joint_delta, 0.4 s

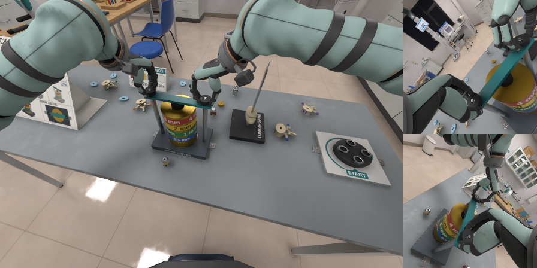R joints 107 54 -69 99 117 -70 25, 544 -10 213, 0 0 -100, 43 90 0, 23, tips 13 22 105, 18 56 105, 3 58 105. L joints 84 59 -39 106 100 -104 71, 586 147 214, 0 1 -100, -93 36 0, 24, tips 15 -21 104, 17 -59 105, 4 -56 105. Torso joints 138. Base. Head 0 36. Camera 221 0 477, 62 0 -79, 0 -100 0

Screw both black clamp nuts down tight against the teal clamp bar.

R589509396571350498885485t503531487i499480492m501488496 L451467586427602534165483t500472489i500522493m500509497 T501 B500500500
